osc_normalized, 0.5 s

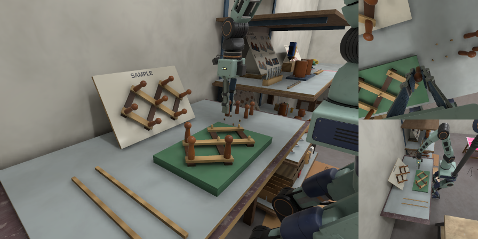R 401 8 829, 1 -1 -100, 1 -100 1, 19. Base. Camera 25 705 1073, 63 -69 -36, -74 -67 0

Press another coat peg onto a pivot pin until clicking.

[-0.279, 0.689, 0.110, 0.005, -0.006, -0.001, 0.99, 0.000, 0.000, 0.000]
